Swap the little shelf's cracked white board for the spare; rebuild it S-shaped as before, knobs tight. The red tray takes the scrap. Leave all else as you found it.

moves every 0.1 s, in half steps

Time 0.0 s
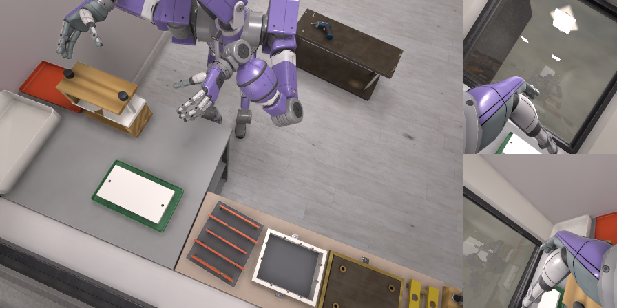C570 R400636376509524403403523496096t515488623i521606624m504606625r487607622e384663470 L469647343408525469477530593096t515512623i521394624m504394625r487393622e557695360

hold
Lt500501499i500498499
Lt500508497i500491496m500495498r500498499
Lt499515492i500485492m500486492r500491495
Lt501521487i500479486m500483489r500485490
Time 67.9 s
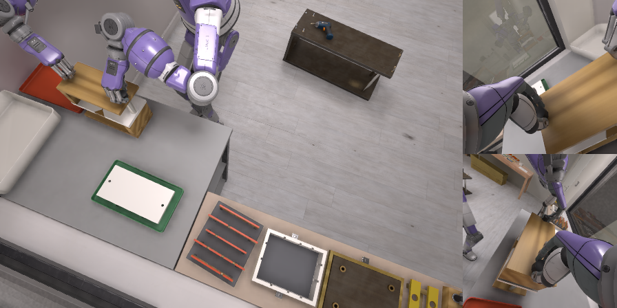C570 R361682393500600500583500445022t516530624i521566625m504568625r488563621e344644476 L412683370500600500537500593022t516471624i522435625m504433626r487439622e483659359

R502498499 L500494500
R502496499t500516495 L500494500e499490496
L500492500e498486494
R500496500
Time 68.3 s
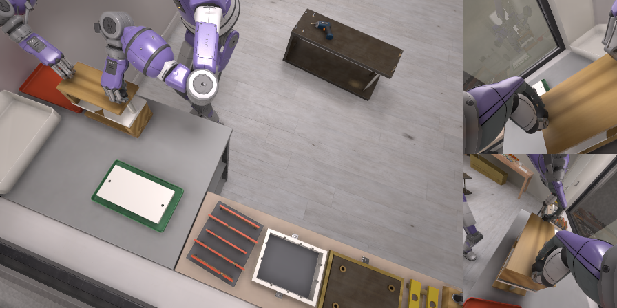C570 R361681393500600500583500444022t515530624i521566625m504568625r488563621e344644476 L412681370500600500537500593022t516471624i522435625m504433626r487439622e483656358

hold
hold
hold
R503480501 L505482496502502499500e506480493
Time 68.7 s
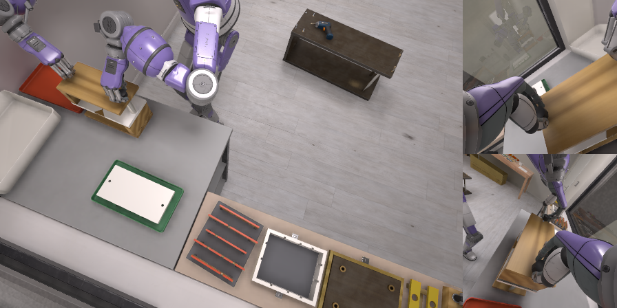C570 R361681393500600500583500444022t515530624i521566625m504568625r488563621e344644476 L412681370500600500537500593022t516471624i522435625m504433626r487439622e483656357

R509464507 L515468488502506499500e522468489
R539470523 L541478469500516500500
R571498545 L568504450500526500500
R590514555 L585518439500532500500
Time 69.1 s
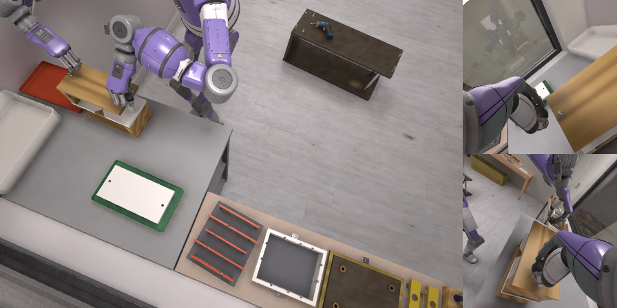C570 R371677399499600500583500444022t515530624i521566625m504568625r488563621e343643480 L421679363500600500549499587022t516471624i522435625m504433626r487439622e497650356

R598518558 L590522434500534500500
R597524554501502497500e497512536 L589526442500534500500
R598530547501506497500e499512526 L589532448500532500500
R600536531500512500500e503518507 L592544462500526500500
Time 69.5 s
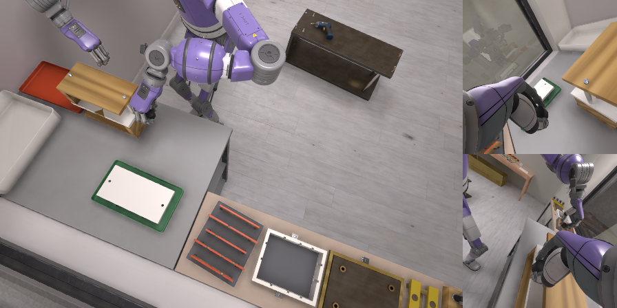C570 R391682409500600500581500442022t515530624i521566625m504568625r488563621e342646488 L439684351501600500568499574022t516471624i522435625m504433626r487439622e529637365

R599544513500518500500e509528486 L592554477501522502500i499509498
R598554494501526497500t502516495i500489497m501493497e517536466 L588566493501516502500
R592558477499532498500 L581572509501510502500
R589562469500534500500 L572578523500506500500
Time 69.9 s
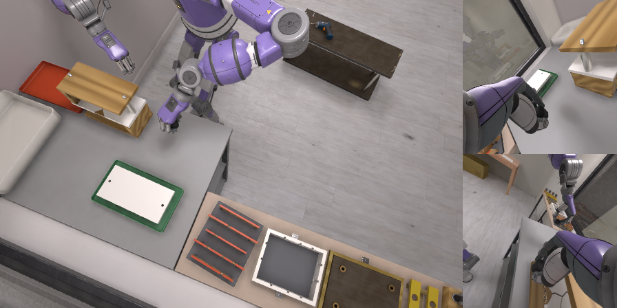C570 R410693407500600500569500428022t515530624i522566625m504568625r488563621e345653482 L457698350501600500575499566022t516471624i521435625m504433626r487439622e543622376

R589562465500534500500 L568580531
R589562465500536500500 L565582539
R589564463500536500500 L565582541
R583568461498534501500 L565582539
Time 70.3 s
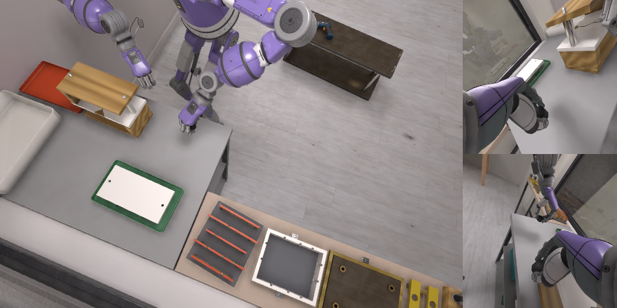C570 R428706399500600501550501413022t515530624i522566625m504568625r488563621e355666468 L470715358501600500575499566022t516471624i521435625m504433626r487439622e546619380

R576574457498530501500 L564582537
R558580451498524501500 L556576534
R542586447500516500500 L548570529
R523588448e548530479 L528558517
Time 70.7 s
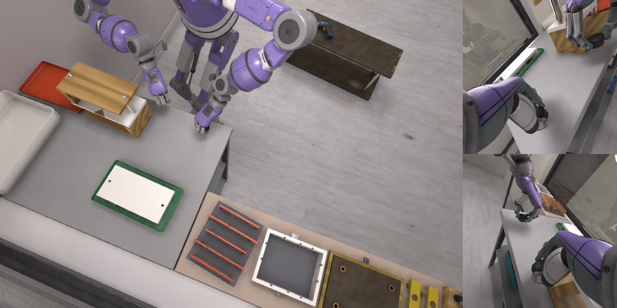C570 R440722390501600500537500407022t515530624i522566625m504568625r488563621e371678460 L482730364501600500575499566022t516471624i521435625m504433626r487439622e547623380

R508582454 L512544508
R499566470 L503534501
R497548488 L500528500t499487496i499507498m500507497
R499538496 L500518500t500496499i500502499m500502499
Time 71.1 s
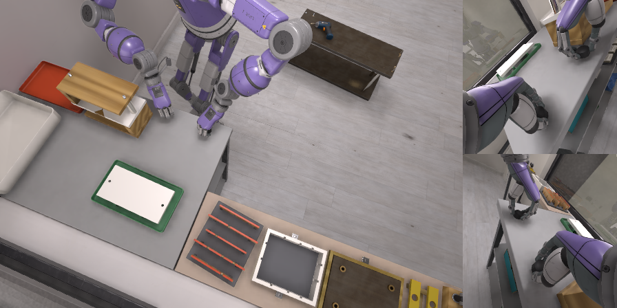C570 R441734384500600500536500407022t515530624i522566625m504567625r488563621e376682459 L482737365501600500575499566023t515471624i521435625m504433626r487439622e545628378

R498530501t502512497i499492498m500494498 L500508500t500501500i500499500m500499500r500499500
R497520499t500504499i500497499m500498499 Li500498500r500498500
Rt500499500i500501500m500501500r500501500 Lt500501500i500498500m500498500r500497500
Rm500502500r500502500 Lt500502500i500497500m500497500r500497500
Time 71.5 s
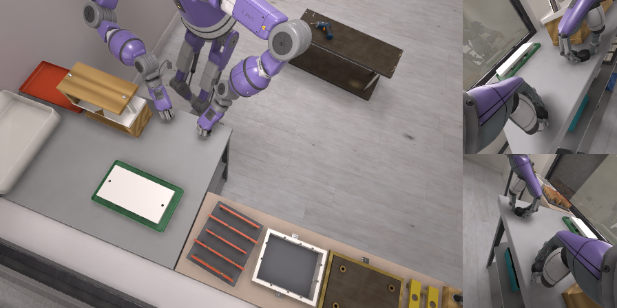C570 R441737384500600500537500407025t515528624i522567625m504568624r488563621e377683459 L482737365501600500575500566026t515473624i521433625m504432625r487437622e545629377

Rt500499500i500502500m500503500r500503500 Lt500506500i500494500m500494500r500493500
Rt500498500i500503500m500503500r500503500 Lt500512500i500487500m500488500r500484500
Rt500493500i500506500m500506500r500507500 Lt500510500i500485500m501487500r500487500
R500502500t500486500i500512500m500509501r500513500 Li499487499m501489499r500490500
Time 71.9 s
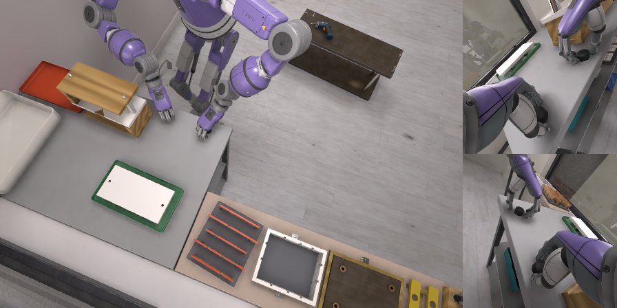C570 R440737384500600500536500407033t515524624i522570625m504573625r488569621e377683460 L482737365501600500575500566049t515484624i521420625m504420625r487423622e545629377

Rt500485500i499513500m500507501 Lm501493499
Rt500487500i499512500 Li500501500m500497500
Rt500496500i499508500 Li500505501m499503501
R500496500t500502500i499504500 L500494500t500506500i500500501m499500501r500494500
